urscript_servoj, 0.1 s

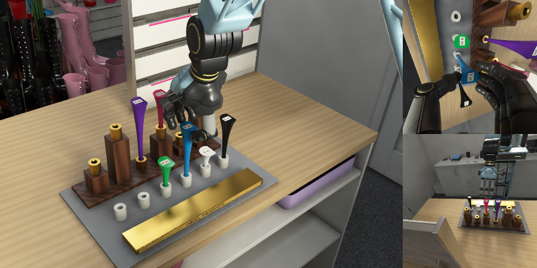R joints 4 32 -1 114 1 13 -13, 752 -63 189, 36 -4 -93, 93 13 35, 37, tips 0 -30 175, 30 25 177, 0 31 178, -30 25 177. Torso joints 666. Camera 34 353 736, 70 -44 -57, -51 -86 3
servoj([0.0754, 0.5618, -0.0169, 1.9885, 0.0143, 0.2223, -0.2281])
rq_move(192)
set_thumb([0.000, -0.030, 0.175])
set_index([0.030, 0.025, 0.177])
set_middle([0.000, 0.031, 0.178])
set_ring([-0.030, 0.025, 0.177])
set_torso([0.666])

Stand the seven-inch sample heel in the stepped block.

servoj([0.0744, 0.5357, -0.0180, 1.9861, 0.0135, 0.2506, -0.2273])
rq_move(217)
set_thumb([0.000, -0.023, 0.174])
set_index([0.030, 0.024, 0.177])
set_middle([0.000, 0.022, 0.176])
